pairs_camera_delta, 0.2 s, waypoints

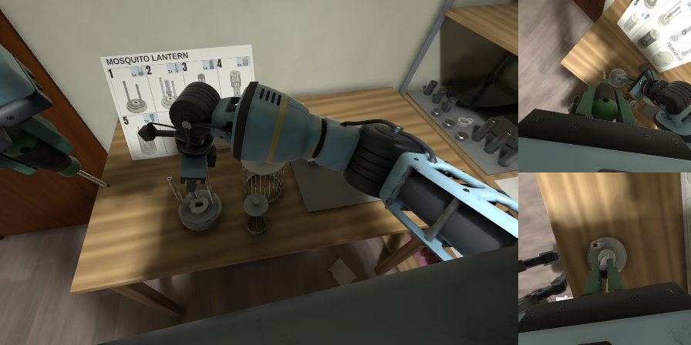R -158 26 546, -26 63 73, -19 -77 61, 10. L -249 -23 271, -11 31 94, 77 -58 28, 32. Base. Head -12 52. Camera 1339, 0 -61 -79

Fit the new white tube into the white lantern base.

R: position x=+0 y=+2 z=+2 grip=-2 | L: position x=+0 y=+0 z=+0 grip=-32 | base forward=+0 left=+0 turn_left=+0.0
